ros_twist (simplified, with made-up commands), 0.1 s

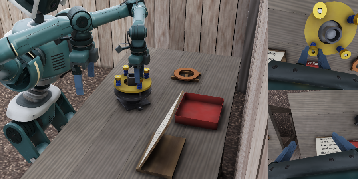R 376 -299 349, -1 -1 -100, -16 99 0, 110. L 420 94 161, 1 0 -100, 8 100 0, 27. Base. Camera 861 -1167 898, -30 81 -51, 94 33 -3

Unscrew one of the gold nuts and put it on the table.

right_twist: {linear: {x: 0.000, y: 0.000, z: 0.000}, angular: {x: 0.00, y: 0.00, z: 0.00}}
right_gripper: {position: 0.110}
left_twist: {linear: {x: 0.000, y: 0.000, z: 0.000}, angular: {x: 0.00, y: 0.00, z: 0.38}}
left_gripper: {position: 0.001}
cmd_vel: {linear: {x: 0.000, y: 0.000}, angular: {z: 0.00}}
